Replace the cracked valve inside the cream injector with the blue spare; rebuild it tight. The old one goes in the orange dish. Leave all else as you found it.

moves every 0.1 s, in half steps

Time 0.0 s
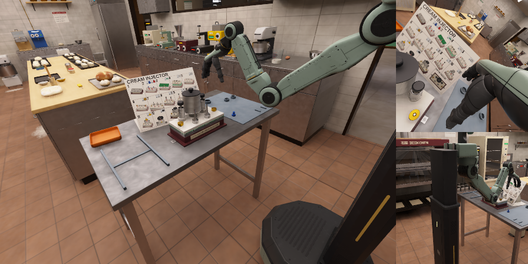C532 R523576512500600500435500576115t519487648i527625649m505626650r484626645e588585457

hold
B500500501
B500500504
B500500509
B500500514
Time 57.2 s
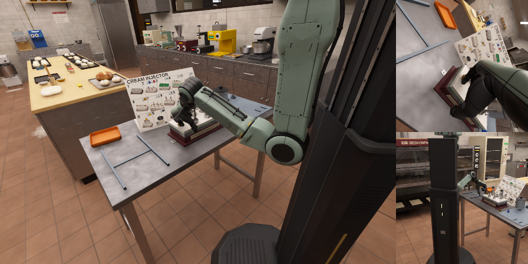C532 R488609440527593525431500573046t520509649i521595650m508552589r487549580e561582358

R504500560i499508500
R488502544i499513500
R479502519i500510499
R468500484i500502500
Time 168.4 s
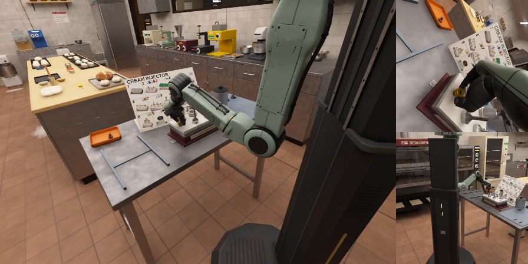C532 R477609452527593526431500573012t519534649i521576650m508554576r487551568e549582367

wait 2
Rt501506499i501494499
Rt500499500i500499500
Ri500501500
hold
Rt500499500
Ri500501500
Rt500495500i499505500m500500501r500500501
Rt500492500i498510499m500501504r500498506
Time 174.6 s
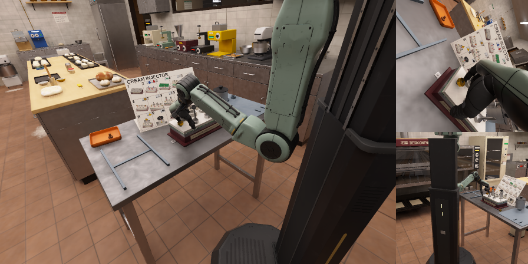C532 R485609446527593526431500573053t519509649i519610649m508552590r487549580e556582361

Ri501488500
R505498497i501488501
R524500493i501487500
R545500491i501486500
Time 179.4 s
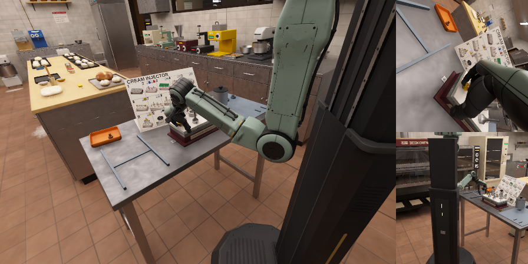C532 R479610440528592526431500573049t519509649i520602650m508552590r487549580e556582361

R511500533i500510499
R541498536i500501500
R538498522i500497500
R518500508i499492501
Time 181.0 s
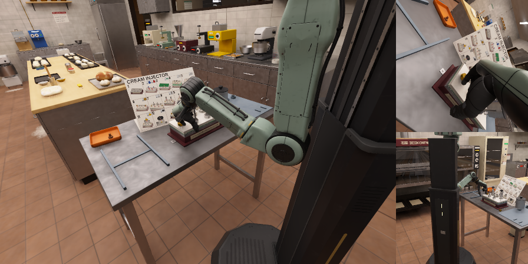C532 R487610439528592526431500573046t519509649i519595650m508552590r487549580e562582357

R439500493i500507500
R453500510i500512499
R473500522i500514499
R511500531
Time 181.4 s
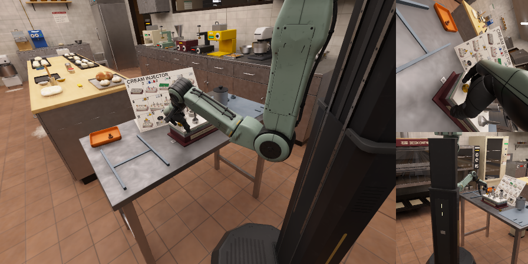C532 R479610442528592526431500573051t519509649i520606650m508552590r487549580e555582362

R543500535i500501500
R558500522i499497500
R562500504i499491501
R551500489i499486501
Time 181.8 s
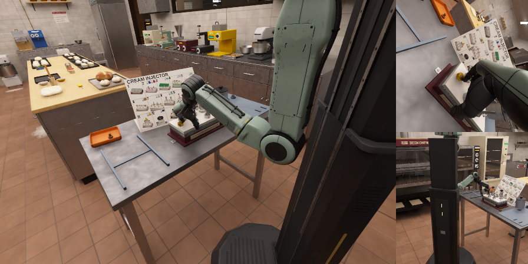C532 R491610446527593526431500573052t519509649i519606650m508552590r487549580e559582359

R531500478i501488501
R491500473i500498500
R454502467i500502500
R437502478
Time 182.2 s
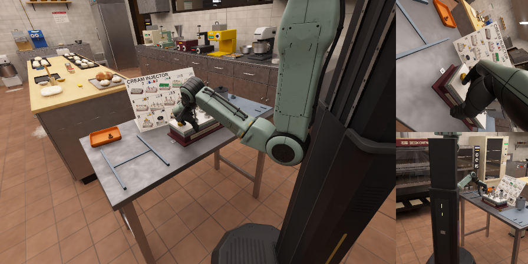C532 R487610439528593526432500573046t519509649i519596650m508552590r487549580e562582357

R437502494i501506500
R450500510i501511500
R471500521i500517500
R511500531i500514500
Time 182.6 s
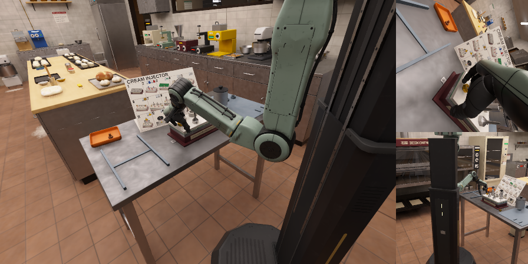C532 R479610442528592526431500573051t519509649i520606650m508552590r487549580e555582362

R543498535i500501500
R558500522i500496500
R562500504i498490501
R550502488i499487501
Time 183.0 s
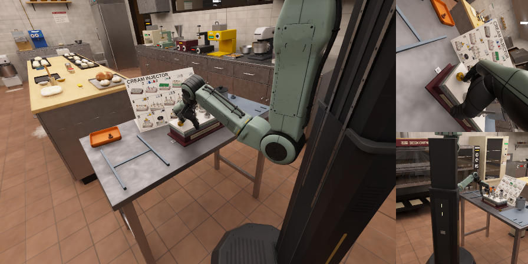C532 R491610446527593526431500573052t519509649i519606650m508552590r487549580e559582358

R529502479i501489501
R491500473i500498500
R455502466i500502500
R437500478i500503500
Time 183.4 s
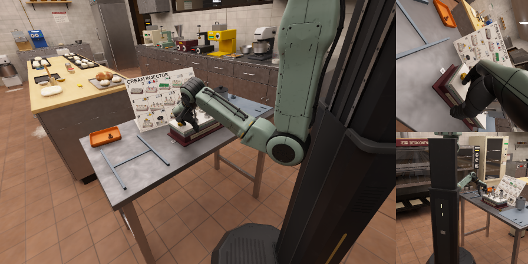C532 R487610439528593526432500573046t519509649i518596650m508552590r487549580e562582357

R437502494
R450500510i501511500
R471498521i500516500
R496500537i499513499
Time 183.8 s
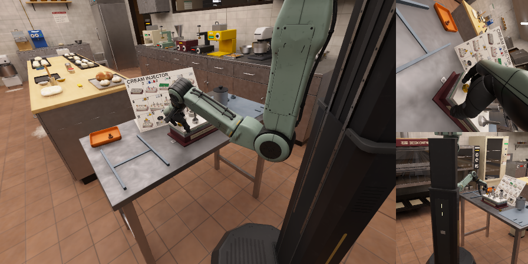C532 R479610442528592526431500573051t519509649i520605650m508552590r487549580e555582362

R511500549i500501500
R512500534i500497500
R505498513
Ri500498500
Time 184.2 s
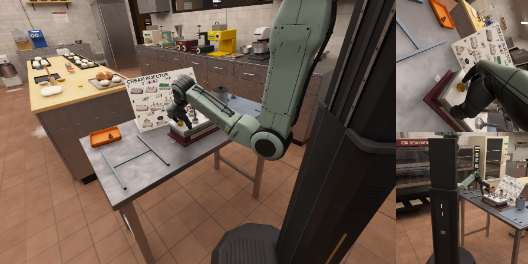C532 R481610448528593526431500573050t519509649i520604650m508552590r487549580e553582364

hold
Ri500499500
R500484500t501504500i500496500
R500464500t501507500i500492500
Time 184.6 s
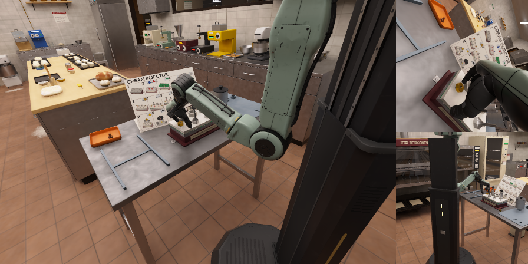C532 R481607448527593526431500573047t520511649i520601650m508552590r487549580e553582364

R500444500t500510500i500490500
R500428500t500511500i500489500
R508416507498502501500t500510500i500490500
R521410513498504504500t500508500i500495500
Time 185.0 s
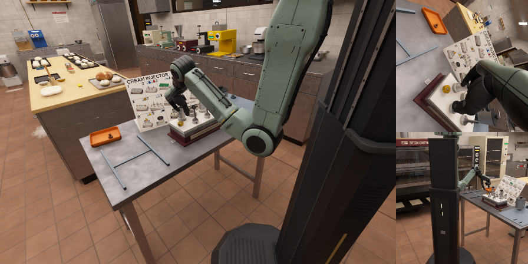C532 R482591449526593525432499573028t520523649i520588650m508552590r487549580e548582368

R545426527493506508500t500502500i500496500
R569450541488508511500t500498500i500499500
R581472546489508513500t500505499i500492499m500500499r500500499
R581490546489508513500t500501500i500499500m499500500r500499500
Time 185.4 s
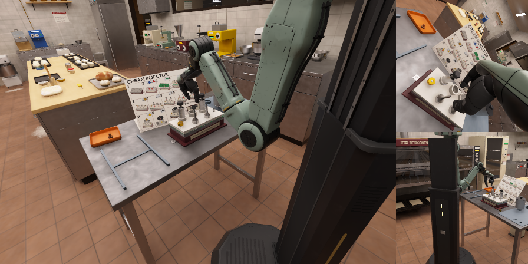C532 R497582457518597517436498577022t520526648i520583650m508552589r487549579e546581373

R578498545489510513500t500503500i500497500r500499500
R578498545490510515500t500499500i500503500r500500501
R578500545490510515500
R581500546489510513500
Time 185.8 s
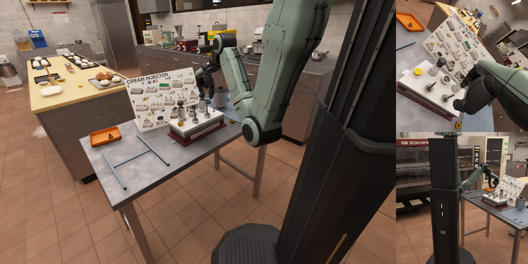C532 R514582466507599508442498581023t520526648i520585650m508552590r487548580e550581377

R582500548489510513500
R585500549490510515500
R588504549488510516500
R588514549488510516500
